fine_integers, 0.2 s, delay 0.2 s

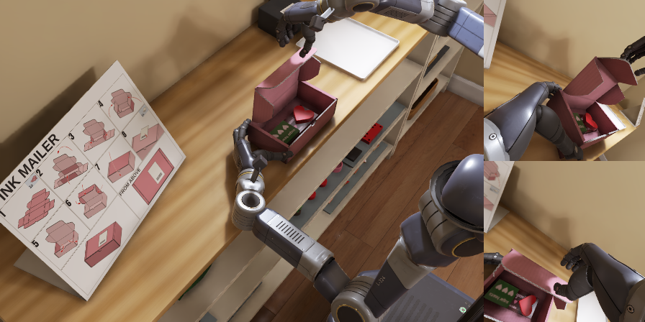R 585 -67 1034, 8 0 -100, 100 -1 8, 38, tips 15 20 125, 21 73 125, 4 73 125, -12 74 121, -28 76 109. L 548 66 851, -5 -97 -22, -100 6 -6, 96, tips 15 22 118, 21 -114 119, 4 -112 122, -12 -110 120, -29 -106 101. Base. Camera 87 763 1816, 38 -49 -79, -78 -63 1
58537,-6674,103366,21871,21738,928,3844,1519,2004,12481,2110,7350,12535,393,7347,12541,-1242,7424,12136,-2755,7580,10935,54790,6590,85115,12999,-14438,11023,9600,1490,2214,11788,2086,-11430,11912,391,-11170,12152,-1244,-11022,11990,-2852,-10604,10087,0,0,0

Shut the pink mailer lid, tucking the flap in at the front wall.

59472,-6735,100636,22744,22590,-999,3848,1486,2074,12480,2114,7359,12535,398,7424,12588,-1245,7419,12140,-2765,7567,10929,54808,6581,85094,13029,-14426,11012,9600,1351,1368,12050,2117,-10787,12223,473,-10797,12300,-1210,-10288,12223,-2849,-10589,10096,-3,-3,1
